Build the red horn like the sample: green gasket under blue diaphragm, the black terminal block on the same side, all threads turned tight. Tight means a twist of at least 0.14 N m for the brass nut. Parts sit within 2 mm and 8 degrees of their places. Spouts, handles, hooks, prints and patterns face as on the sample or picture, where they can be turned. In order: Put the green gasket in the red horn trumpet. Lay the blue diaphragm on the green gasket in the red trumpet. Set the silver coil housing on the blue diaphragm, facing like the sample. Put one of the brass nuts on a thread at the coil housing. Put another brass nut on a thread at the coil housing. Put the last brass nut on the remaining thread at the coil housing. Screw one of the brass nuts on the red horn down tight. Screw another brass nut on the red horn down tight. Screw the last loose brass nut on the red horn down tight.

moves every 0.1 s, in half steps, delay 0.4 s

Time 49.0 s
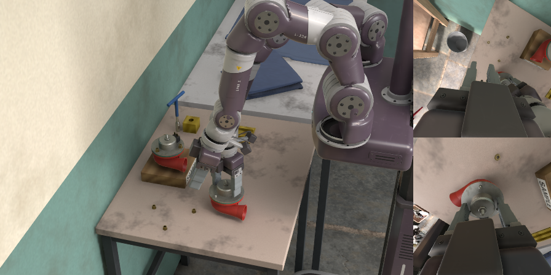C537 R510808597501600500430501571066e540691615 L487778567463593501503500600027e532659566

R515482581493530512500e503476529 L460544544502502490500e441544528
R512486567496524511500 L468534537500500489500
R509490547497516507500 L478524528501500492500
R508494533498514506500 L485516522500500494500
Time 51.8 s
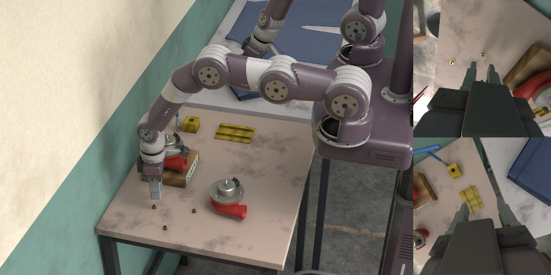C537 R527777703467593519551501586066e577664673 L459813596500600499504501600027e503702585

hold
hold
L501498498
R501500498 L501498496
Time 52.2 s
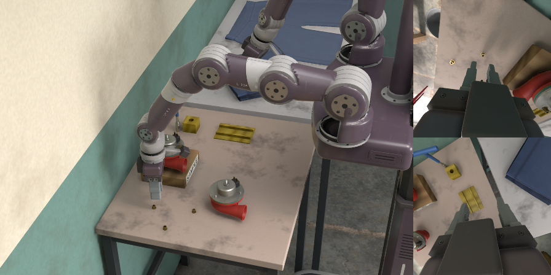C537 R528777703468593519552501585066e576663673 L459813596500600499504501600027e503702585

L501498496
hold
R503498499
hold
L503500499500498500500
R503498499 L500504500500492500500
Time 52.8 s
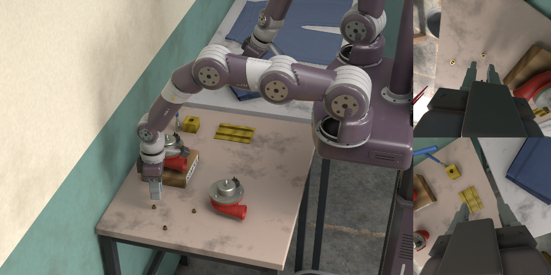C537 R527778703468593519552500585066e576664674 L459813596500600499504501600027e503702585

L499508502500482500500
L499518504502466501500
L499530504502456501500
L499540502502464501500
L499542502500480500500
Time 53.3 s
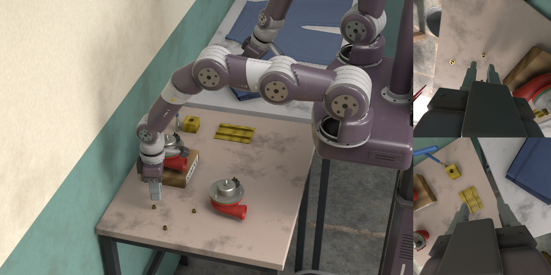C537 R528778703468593519552501585066e576664673 L459814596500600499500501600027e503703585

L500534500500492500500
L500520500502498501473
hold
L503500499
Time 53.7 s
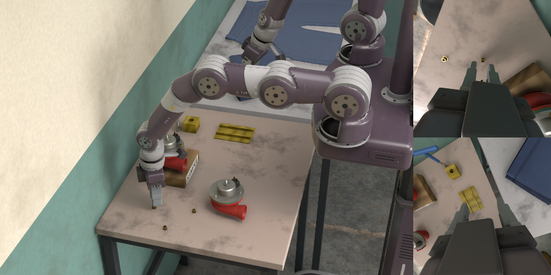C537 R528778703468593519552501585066e576664673 L458820597500600500475500597027e503709585

hold
hold
hold
L503482499
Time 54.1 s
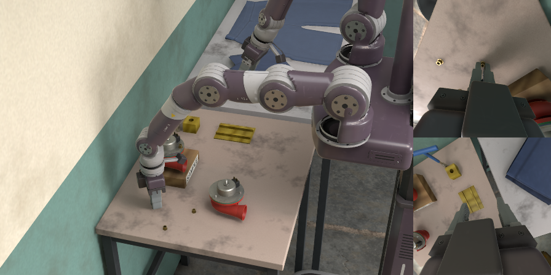C537 R528778703468593519552501585066e576664673 L458824597500600501473499596008e503715585

L505460498499500502500
L514424497501500507500
L530398495503500514500
L551386491505500524500
L571392485508500529500
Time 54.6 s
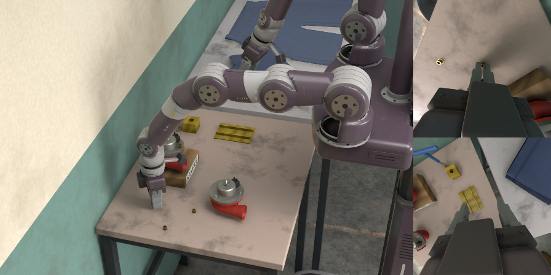C537 R528778703468593519552500585066e576664673 L458823597500600501473499596008e503713585

L596418481507500525500
L617448476506500517500
L632478473501500503500
L636498473496500488500
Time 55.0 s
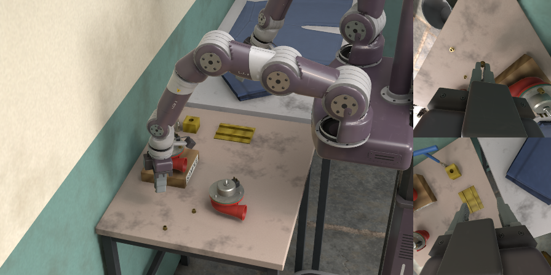C537 R527778703468593519552500585066e576664673 L463805596489599503473494596008e506688584

L633518474493500474500
L625528475491500468500
L596528481490500470500
L564522487492500477500
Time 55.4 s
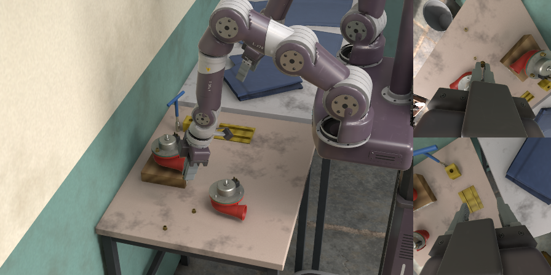C537 R528778703468593519552501585066e576664674 L486793591476597507474487596008e515669583

L531514493496500488500
hold
hold
hold
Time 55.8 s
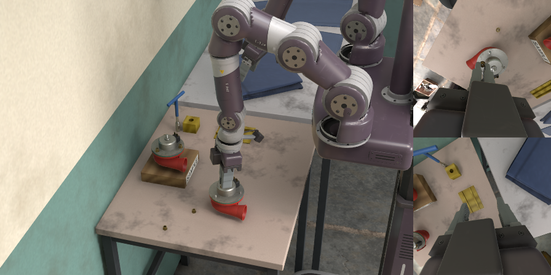C537 R528778703468593519552501585066e576664674 L510798586494600501473497596008e515670585

hold
L514498514
L527502528501498498500
L536514538
L537528541501498498500
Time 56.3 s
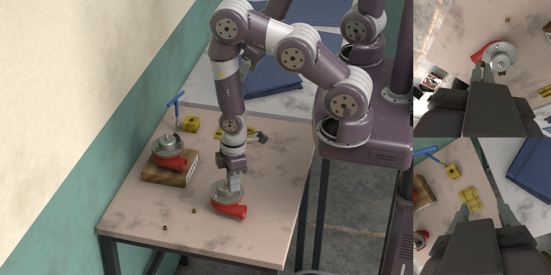C537 R528778703468593519552501585066e576664674 L514799586500600500473500596008e515672586

L524536527502498501500
L510534508
L503520497
hold
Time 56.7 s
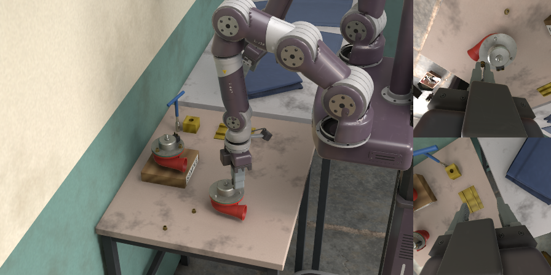C537 R528778703468593519552500585066e576664674 L518801591500600499472501596008e516673592

L501498498500500500500
hold
hold
L503500499
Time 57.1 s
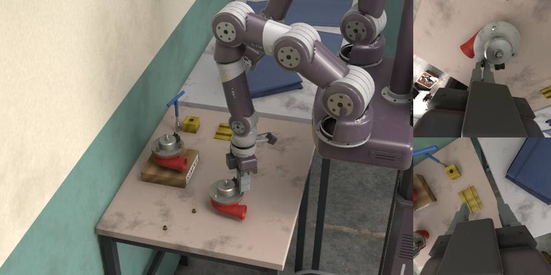C537 R528778703468593519552501585066e576664674 L521807594500600500471500596008e516680597

L503502499
L501506498
hold
L501502498
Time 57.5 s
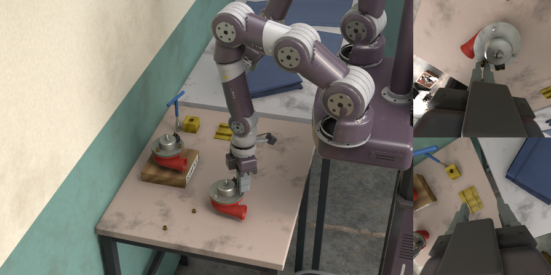C537 R528778703468593519552501585066e576664674 L521807594500600500471500596008e516680597

L501500496
L503500497
L504500500
L504500501
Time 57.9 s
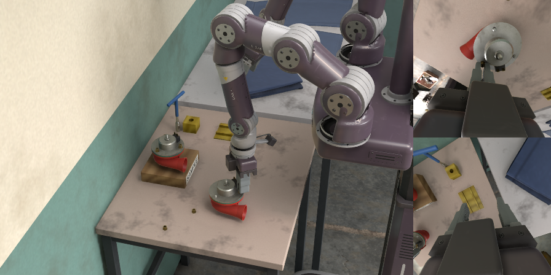C537 R528778703468593519552501585066e576664674 L521808594500600500471500596008e515681597

hold
L499502502
L498500499
hold
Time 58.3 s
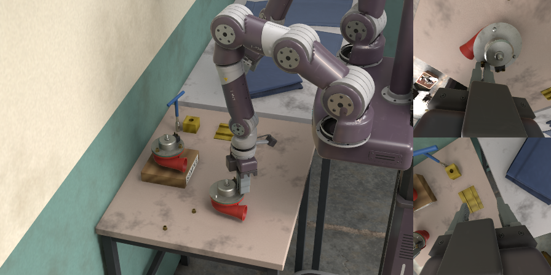C537 R528778703468593519552501585066e576664674 L521809594500600500471500596008e515682597

L496500499
hold
hold
L499502497499518502500
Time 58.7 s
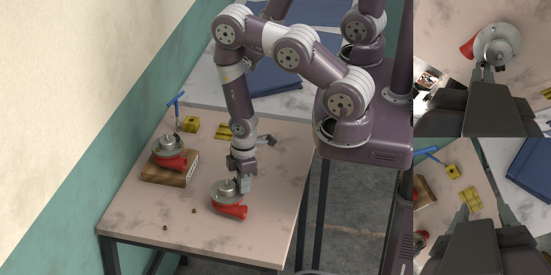C537 R528778703468593519552501585066e576664674 L521808594500600500471500596008e515682597

L497504497499540502500
L498504495501562503500
L499506493501576503500
L497504492499592502500
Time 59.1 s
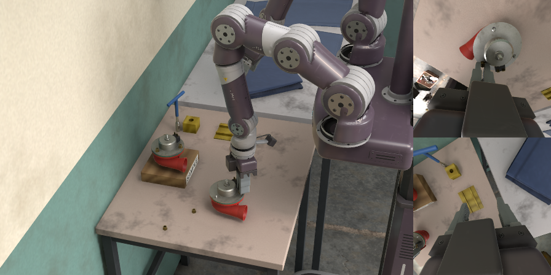C537 R528778703468593519552501585066e576664674 L521808594501600500471500596008e515682597

L495504491499600502500
L494504493501594503500
L494504493501578503500
L493504495499550502500
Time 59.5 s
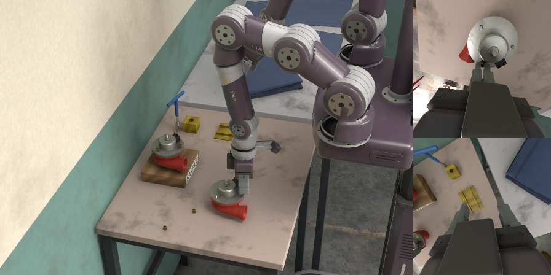C537 R528778703468593519552501585066e576664674 L521809593500600500510500599008e515682596

hold
hold
hold
L497498497
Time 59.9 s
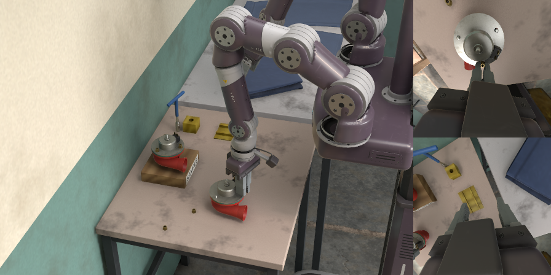C537 R528778703468593519552501585066e576664674 L521809592500600501568500573008e514682595

L497494497
hold
L500494500
L502494501502500501500
